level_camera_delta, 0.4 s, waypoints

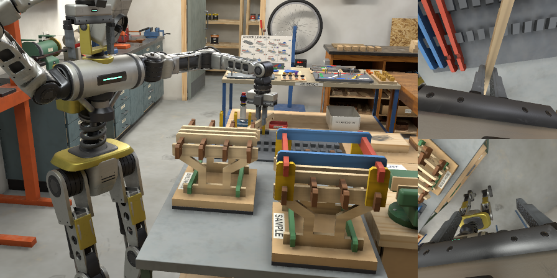R -308 170 1207, 0 100 0, -66 0 -75, 110. L 211 511 1716, 0 100 0, 87 0 -49, 11. Base. Camera 661, 0 32 95, 100 -1 0

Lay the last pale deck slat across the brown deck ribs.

R500500500 L441408398500549501489 B500500500
